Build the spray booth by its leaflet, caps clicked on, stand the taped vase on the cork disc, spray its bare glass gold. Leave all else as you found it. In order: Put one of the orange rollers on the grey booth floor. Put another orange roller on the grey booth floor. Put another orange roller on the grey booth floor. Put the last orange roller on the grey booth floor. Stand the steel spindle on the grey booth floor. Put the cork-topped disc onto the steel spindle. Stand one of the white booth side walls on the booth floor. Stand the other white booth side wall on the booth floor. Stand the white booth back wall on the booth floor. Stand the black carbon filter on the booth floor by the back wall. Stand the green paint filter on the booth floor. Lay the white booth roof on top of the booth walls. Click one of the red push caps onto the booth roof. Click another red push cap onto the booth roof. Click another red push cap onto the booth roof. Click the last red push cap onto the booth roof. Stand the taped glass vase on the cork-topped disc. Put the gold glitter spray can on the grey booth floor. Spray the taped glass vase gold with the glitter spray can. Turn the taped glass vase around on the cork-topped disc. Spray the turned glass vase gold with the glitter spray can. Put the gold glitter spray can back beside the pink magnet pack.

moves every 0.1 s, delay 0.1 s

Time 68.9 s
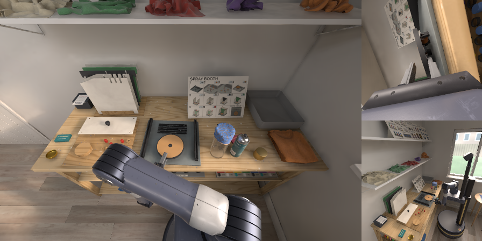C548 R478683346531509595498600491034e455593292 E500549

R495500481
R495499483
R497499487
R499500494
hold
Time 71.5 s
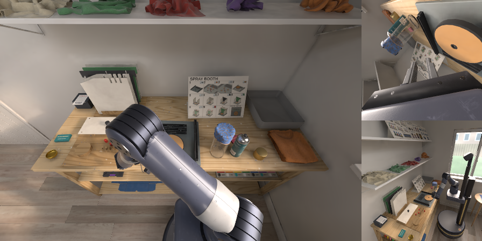C548 R486655348578536550447581524026e476560298 E500549

R506487505502514512500
R505487505502514512500
R505487506502514512500
R505486506502514512500
R505486506502514512500
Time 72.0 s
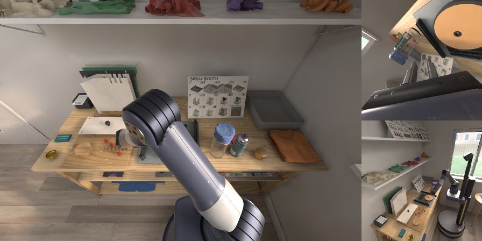C548 R489648352579553530439567543026e486553301 E500549

R505486507503514511500
R506486507503514511500
R506486507502513512500
R506486507502513512500
R506486508503514512500
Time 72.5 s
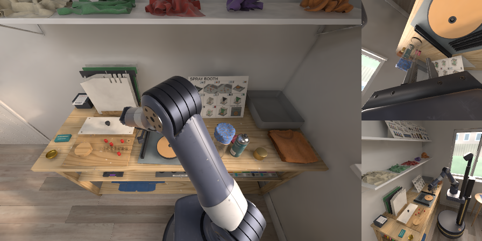C548 R491640356570571511440549563026e498545303 E500549

R506487508503514512500
R507486509503514512500
R507486509503514512500
R507486509503514512500
R507486510503514512500
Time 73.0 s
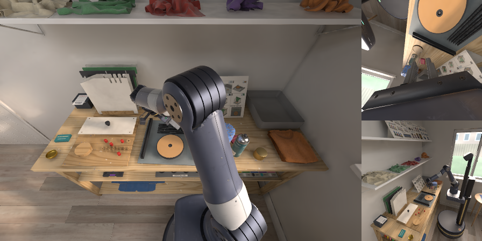C548 R494632361553585499450532581026e508541303 E500549

R508486510503513512500
R508484511504513512500
R509483511504514512500
R509483512504514512500
R510483512504513511500
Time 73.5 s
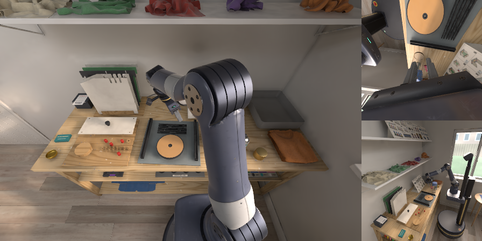C548 R498624368530595494468517593026e518537302 E500549

R511481512504513511500
R511480513505513512500
R511480513505513512500
R511481511504512511500
R509484509504510508500
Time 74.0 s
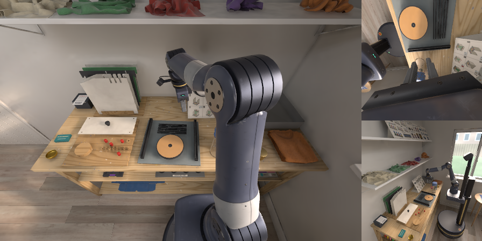C548 R503615374510599496488505599026e525534300 E500549

R507489507503507506500
R504494503
hold
hold
hold
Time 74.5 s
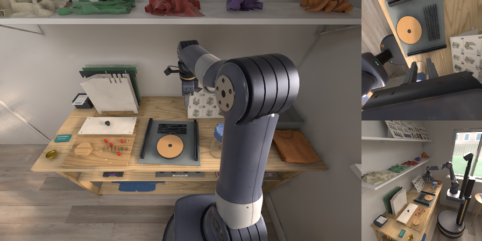C548 R506610377500600500498500600026e528533298 E500549

hold
hold
R500500498
hold
hold
R501500499
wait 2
B501504500
B502511500
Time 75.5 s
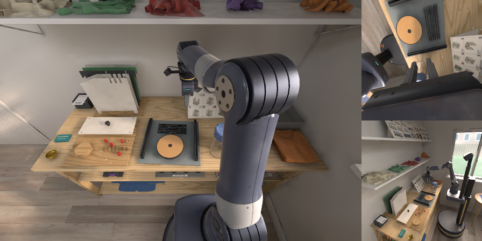C548 R506610377500600500498500600026e527533298 E500549

B502519500
B503527500
B505535500
B506541500
B507547500
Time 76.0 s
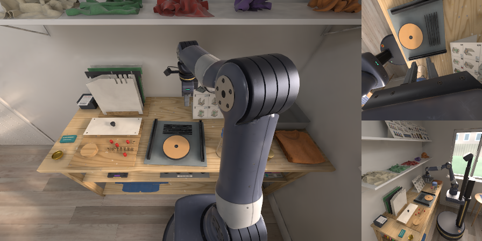C548 R506610377500600500498500600026e527533298 E500549

B507552499
B508557499
B509561500
B509565500
B509568500
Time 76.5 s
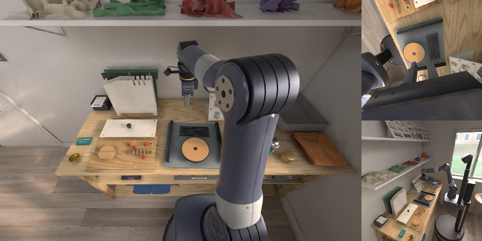C548 R506610377500600500498500600026e528533298 E500549

B509568500
B510570499
B510568499
B509567500
B509565500
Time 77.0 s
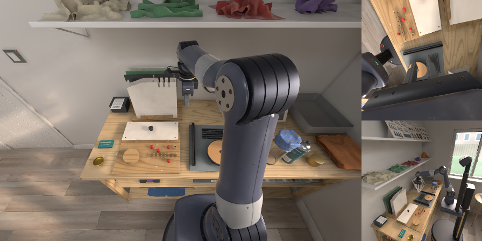C548 R506610377500600500498500600026e528533298 E500549

B509562500
B508558500
B507553500
B507548499
B506542500
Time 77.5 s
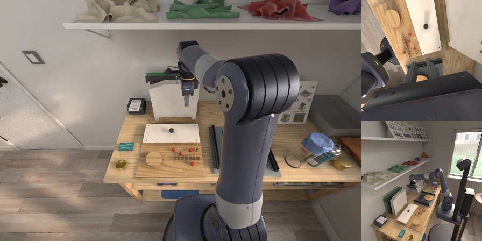C548 R506610377500600500498500600026e528533298 E500549

B505535500
B504528500
B503521500
B502512500
B501505500
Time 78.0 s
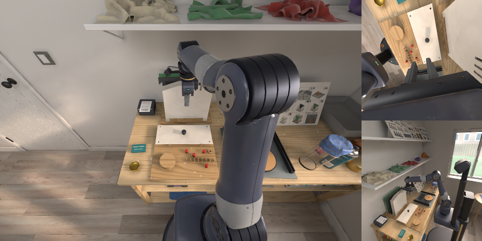C548 R506610377500600500498500600026e528533298 E500549

hold
hold
hold
hold
hold
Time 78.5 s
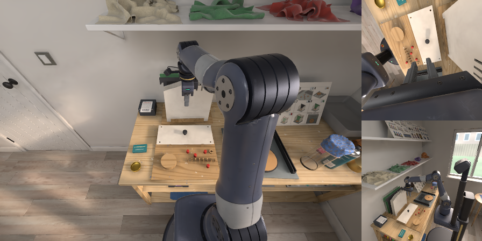C548 R506610377500600500498500600026e528533298 E500549

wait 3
R501500510
R501501522
R501502532
R501502537
R500502539
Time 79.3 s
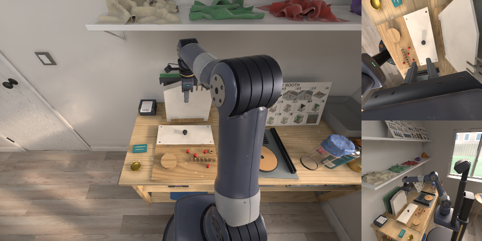C548 R506610388500600499498501600026e526540309 E500549

R500502539501499501500
R501503539
R501502539
R500502539
R500503536
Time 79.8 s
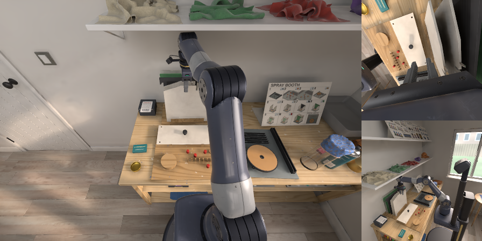C549 R506612408499600500497500600026e524553326 E500549

R501512525
R501521514501500500500
R501525505
R501528500
R501524499
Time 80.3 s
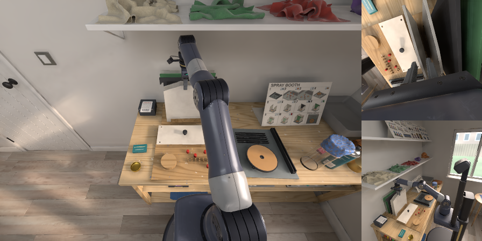C549 R505622420499600500497500600026e523568337 E500549

R501517499
R501509499
hold
hold
R501498498500500500474
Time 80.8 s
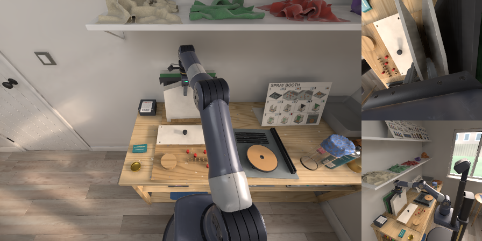C549 R506629420499600500497500600026e523568337 E500549

hold
R500499499
hold
hold
hold
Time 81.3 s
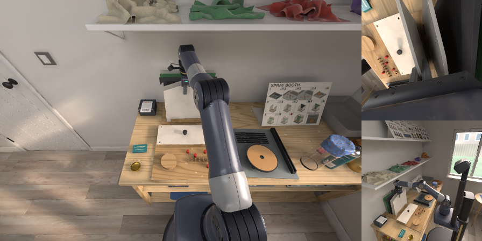C549 R505628420500600501497499600006e522568337 E500549

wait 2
R501491499
R501482500
R501475499
R503475498501499500500
R511479497501497500500
R522484496500495500500
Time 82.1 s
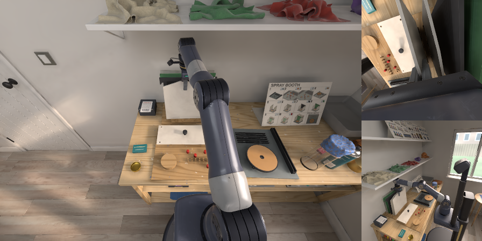C549 R506619420499600501495499600006e524567337 E500549

R531490495500493500500
R537492492501491500500
R540494489501490500500
R541495486500489500500
R541497484500489500500
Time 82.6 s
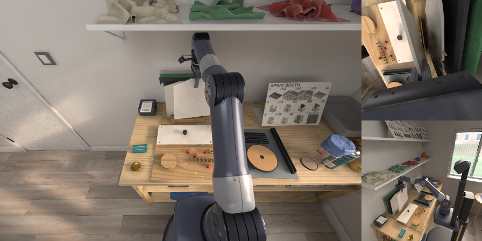C549 R522615417499600502481498598006e531559332 E500549

R541497482500489500500
R541497481500489500500
R539498481500489499500
R540499479500489499500
R540499479500489500500
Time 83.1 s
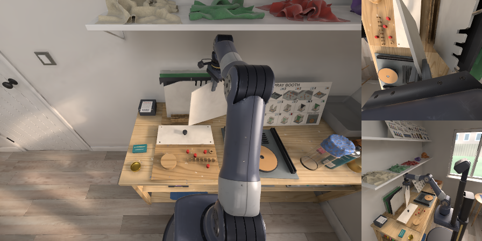C549 R546615407499600502458498591006e543548321 E500549

R540498479501489500500
R540498479501489500500
R541499479500488500500
R543499479500488499500
R545498478501487499500
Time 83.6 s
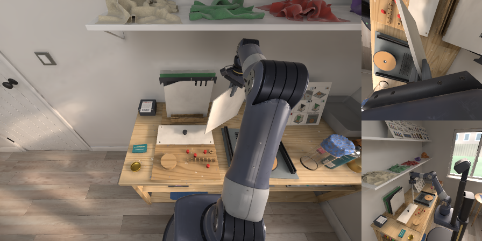C549 R569615396498600502439497579006e551543313 E500549

R547497477501487499500
R547498478501487499500
R548498480501486499500
R549497480501486499500
R548497481501487499500
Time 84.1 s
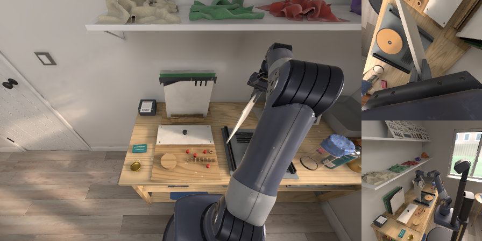C549 R595615385498600503420497560006e561542308 E500549

R543497482500488499500
R540497483500489499500
R537498484501490499500
R536498484501490499500
R536498483501490499500
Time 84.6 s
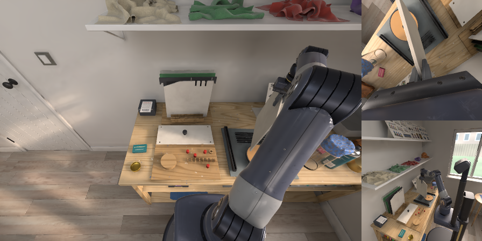C549 R619614376499600504409497541006e571544306 E500549

R535498483501490499500
R535497483501490499500
R534498482501490499500
R535499480501490499500
R535498479501490499500
